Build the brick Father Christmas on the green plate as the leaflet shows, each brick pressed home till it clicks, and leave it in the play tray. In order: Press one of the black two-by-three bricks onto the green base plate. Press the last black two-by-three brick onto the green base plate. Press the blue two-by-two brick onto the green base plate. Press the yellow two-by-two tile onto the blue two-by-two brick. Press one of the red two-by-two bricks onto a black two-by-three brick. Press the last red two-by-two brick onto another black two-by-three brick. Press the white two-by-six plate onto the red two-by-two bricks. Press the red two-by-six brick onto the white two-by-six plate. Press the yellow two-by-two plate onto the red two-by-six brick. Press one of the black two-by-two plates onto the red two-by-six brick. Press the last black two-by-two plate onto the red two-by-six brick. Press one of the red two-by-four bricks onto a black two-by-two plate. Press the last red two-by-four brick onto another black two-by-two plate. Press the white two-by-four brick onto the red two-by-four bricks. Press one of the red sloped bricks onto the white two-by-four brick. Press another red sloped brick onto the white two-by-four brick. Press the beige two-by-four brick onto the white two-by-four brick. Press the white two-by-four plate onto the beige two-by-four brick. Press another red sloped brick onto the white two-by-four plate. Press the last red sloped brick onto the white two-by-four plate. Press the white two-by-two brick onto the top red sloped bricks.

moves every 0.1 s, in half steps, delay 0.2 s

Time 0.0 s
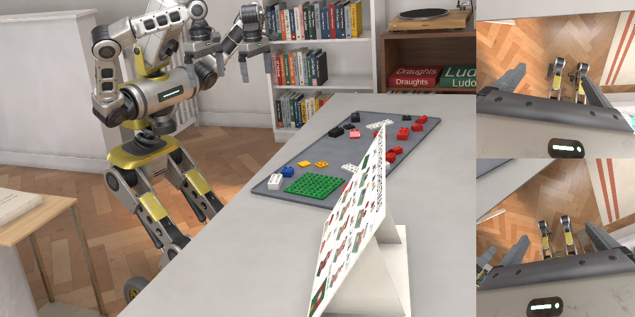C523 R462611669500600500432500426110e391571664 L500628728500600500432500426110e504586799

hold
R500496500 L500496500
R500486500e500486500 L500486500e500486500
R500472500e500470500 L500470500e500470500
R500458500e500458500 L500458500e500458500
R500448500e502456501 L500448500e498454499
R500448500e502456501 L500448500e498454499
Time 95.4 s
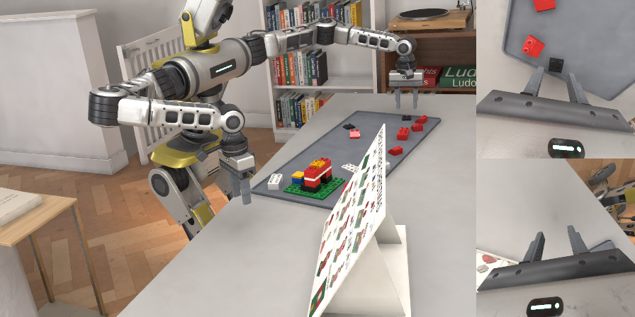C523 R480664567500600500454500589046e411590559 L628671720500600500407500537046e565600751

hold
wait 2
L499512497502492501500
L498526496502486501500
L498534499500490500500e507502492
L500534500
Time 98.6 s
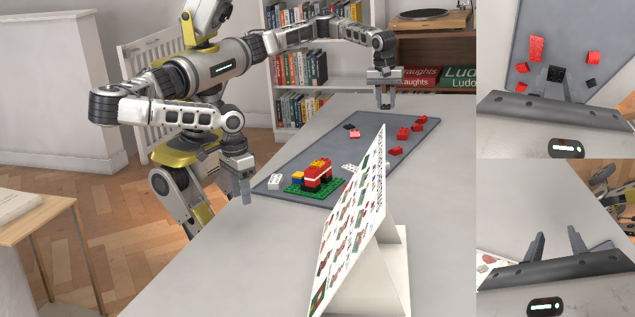C523 R480664568500600500454500589046e411590558 L595656680501600501410500543031e566594747

L415500397499508502500e523484423
L415500397499510502500e520486416
L415502397499510502500e517488407
L416500395500510500500e511488401
L416500395498510499500e504492397
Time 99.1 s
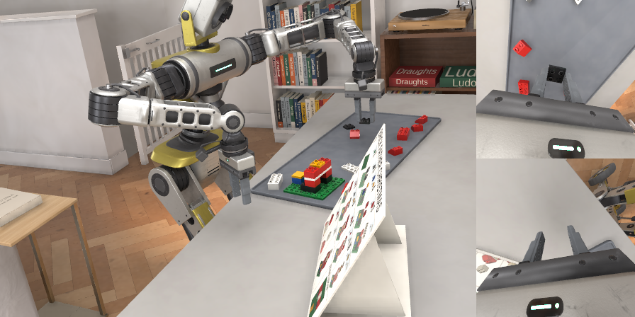C523 R480664567500600500454500589046e411590558 L573656653500600501413499550031e572590726

L418500396498510499500e495494392
L417500398499510502500e487498389
L417500398499510502500e478502386
L418500399500508500500e469504390
L423500404498508499500e459502393
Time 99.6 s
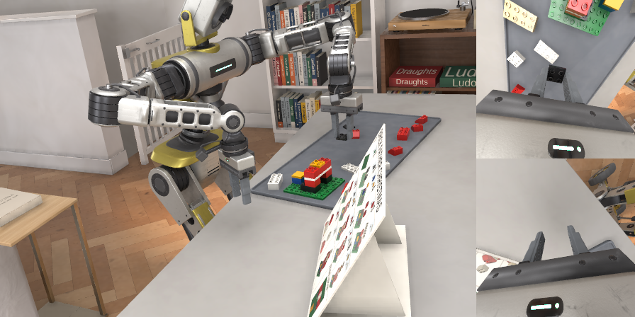C523 R480664568500600500454500589046e411589558 L553656628500600501418499557031e570589697

L440506426498506499500e465504423
L461512453499504502500e475506449
L483518478499502502500e488510477
L497520493e499514495
L502512501e502506501
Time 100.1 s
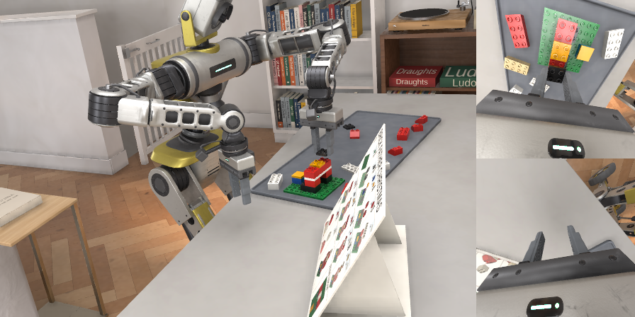C523 R480664567500600500454500589046e411590558 L539659611500600501421499561031e562591678

Le502502504
L500500500
hold
hold
hold
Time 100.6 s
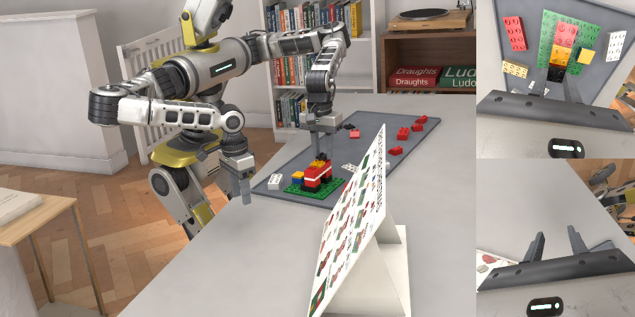C523 R480664567500600500454500589046e411590558 L539660611500600500421500561031e562592678

hold
L498502499
L498504496500502500500
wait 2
L500502500
L500506500
L500512500
